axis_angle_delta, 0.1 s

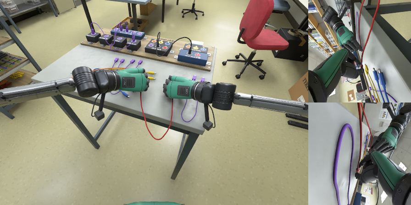R 564 -73 10, 83 6 -55, -4 100 5, 8, tips 13 31 124, 15 63 125, 6 44 75, -10 40 66, -22 39 60. L 565 46 41, 82 -16 -55, 18 98 -3, 0, tips 15 -37 124, 15 -59 127, 7 -45 64, -10 -43 56, -22 -42 52. Base. Head 0 40. Camera 160 0 402, 64 0 -77, 0 -100 0

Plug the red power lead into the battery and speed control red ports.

right position: 0.0 -0.1 -0.4; rotation: -0.18 0.91 -0.36 0.5; gripper: 1.1; thumb: 0.4 0.0 0.1; index: 0.1 0.0 0.1; middle: 0.0 0.0 0.0; ring: 0.0 0.0 0.0; little: 0.0 0.0 0.0
left position: 0.0 0.0 -0.1; rotation: 0.12 0.99 0.00 0.1; thumb: 0.0 -0.9 -0.3; index: 0.1 1.0 -0.3; middle: 0.0 0.1 0.0; ring: 0.0 0.0 -0.1; little: 0.0 0.1 0.0
base: 0.0 0.0 0.0
head: 0.2 -0.1
